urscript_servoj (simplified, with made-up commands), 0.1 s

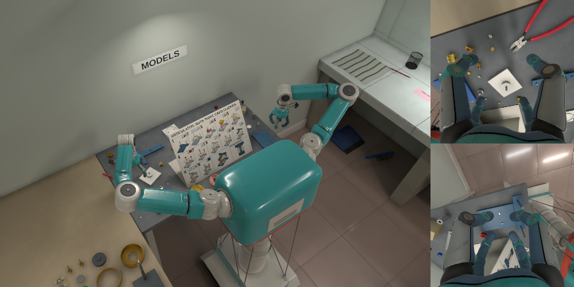R joints 103 97 -88 133 109 -84 -66, 325 -341 134, 0 -1 -100, -51 86 0, 41, tips 0 -28 123, 26 0 123, 0 26 123, -26 0 123. L joints 85 82 -78 92 -78 87 60, 483 426 99, -1 0 -100, 85 52 0, 104, tips 0 59 124, 58 0 123, 0 -58 124, -59 0 123. Torso joints 370. Base. Camera -537 656 1474, 53 -36 -77, -55 -83 2
right: servoj([1.8011, 1.7016, -1.5421, 2.3298, 1.9056, -1.4584, -1.1543])
right: rq_move(172)
right: set_thumb([0.000, -0.028, 0.123])
right: set_index([0.026, 0.000, 0.123])
right: set_middle([0.000, 0.026, 0.123])
right: set_ring([-0.026, 0.000, 0.123])
left: servoj([1.4763, 1.4233, -1.3582, 1.6091, -1.3679, 1.5155, 1.0427])
left: rq_move(45)
left: set_thumb([0.000, 0.059, 0.124])
left: set_index([0.058, 0.000, 0.123])
left: set_middle([0.000, -0.058, 0.124])
left: set_ring([-0.059, 0.000, 0.123])
set_torso([0.370])
set_base([0.000, 0.000, 0.0000])

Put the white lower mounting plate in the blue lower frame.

right: servoj([1.8013, 1.7043, -1.5419, 2.3321, 1.9056, -1.4582, -1.1551])
right: rq_move(174)
right: set_thumb([0.000, -0.027, 0.123])
right: set_middle([0.000, 0.027, 0.123])
right: set_ring([-0.027, 0.000, 0.124])
left: servoj([1.4767, 1.4258, -1.3578, 1.6139, -1.3678, 1.5155, 1.0457])
left: set_index([0.059, 0.000, 0.123])
left: set_middle([0.000, -0.059, 0.123])
left: set_ring([-0.058, 0.000, 0.124])
set_base([0.000, 0.001, -0.0153])
